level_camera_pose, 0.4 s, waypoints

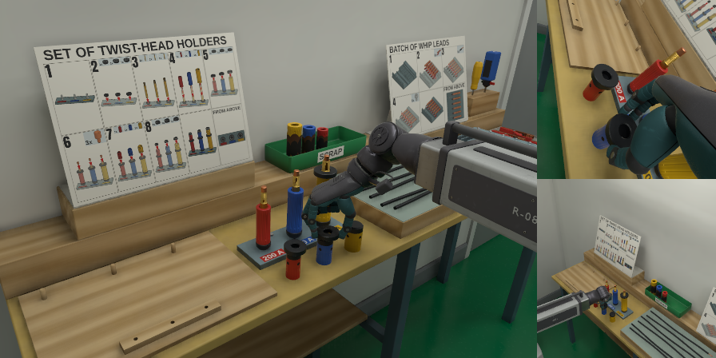R 129 496 795, 0 100 0, -99 0 15, 42, tips 15 16 122, 24 71 123, 6 73 123, -8 30 73, -16 31 64. Base. Camera 572, 1 43 90, 100 -1 0
R532624449500600500401500515042t500500500i500500500m500500500r500500500l500500500 B500500500

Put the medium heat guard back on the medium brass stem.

R532621449500600500401500515027t502521495i499490498m500487496r500498494l500499495
